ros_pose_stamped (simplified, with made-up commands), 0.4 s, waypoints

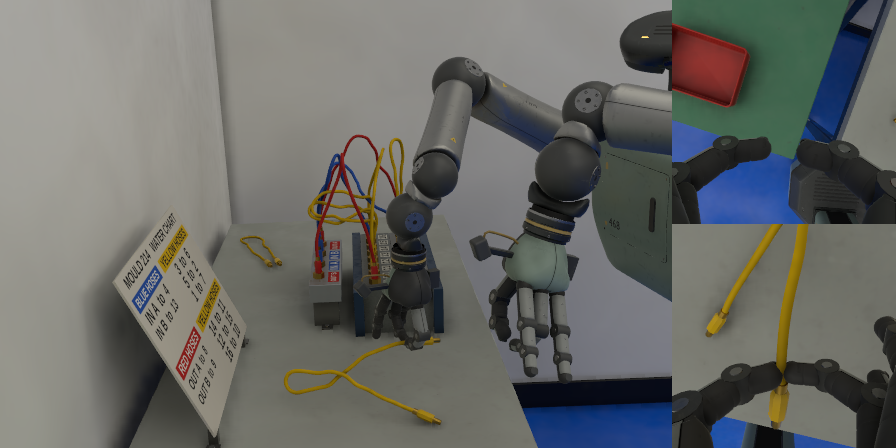R 558 -3 106, 4 -1 -100, 17 -99 2, 0, tips 0 -10 129, 23 75 146, 0 7 131, -23 75 146. L 535 349 264, 34 3 -94, 1 -100 -2, 17, tips 0 18 129, 23 -101 131, 0 -17 131, -23 -101 131. Base. Camera 940 1211 726, -21 -93 -30, -97 23 -5
right_pose: {position: {x: 0.5581, y: -0.0026, z: 0.1056}, orientation: {x: 0.996, y: 0.084, z: 0.020, w: 0.006}}
right_gripper: {position: 0.0000}
right_thumb: {thumb_x: 0.0000, thumb_y: -0.0105, thumb_z: 0.1291}
right_index: {index_x: 0.0230, index_y: 0.0747, index_z: 0.1462}
right_middle: {middle_x: 0.0000, middle_y: 0.0071, middle_z: 0.1312}
right_ring: {ring_x: -0.0230, ring_y: 0.0754, ring_z: 0.1461}
left_pose: {position: {x: 0.5354, y: 0.3493, z: 0.2636}, orientation: {x: -0.985, y: -0.001, z: -0.171, w: 0.013}}
left_gripper: {position: 0.0171}
left_thumb: {thumb_x: 0.0000, thumb_y: 0.0181, thumb_z: 0.1286}
left_index: {index_x: 0.0230, index_y: -0.1010, index_z: 0.1306}
left_middle: {middle_x: 0.0000, middle_y: -0.0166, middle_z: 0.1305}
left_ring: {ring_x: -0.0230, ring_y: -0.1008, ring_z: 0.1309}
base: {forward: 0.0000, left: 0.0000, turn_left: 0.000}

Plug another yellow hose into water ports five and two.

right_pose: {position: {x: 0.5646, y: -0.0819, z: 0.0731}, orientation: {x: 0.984, y: 0.178, z: 0.003, w: 0.003}}
right_thumb: {thumb_x: 0.0000, thumb_y: 0.0015, thumb_z: 0.1212}
right_index: {index_x: 0.0230, index_y: 0.0769, index_z: 0.1450}
right_middle: {middle_x: 0.0000, middle_y: -0.0109, middle_z: 0.1183}
right_ring: {ring_x: -0.0230, ring_y: 0.0771, ring_z: 0.1450}
left_pose: {position: {x: 0.5351, y: 0.3486, z: 0.2640}, orientation: {x: -0.985, y: -0.001, z: -0.174, w: 0.015}}
left_gripper: {position: 0.0172}
left_thumb: {thumb_x: 0.0000, thumb_y: 0.0182, thumb_z: 0.1287}
left_index: {index_x: 0.0230, index_y: -0.1033, index_z: 0.1284}
left_middle: {middle_x: 0.0000, middle_y: -0.0163, middle_z: 0.1308}
left_ring: {ring_x: -0.0230, ring_y: -0.1033, ring_z: 0.1292}
base: {forward: 0.0007, left: 0.0006, turn_left: 0.001}
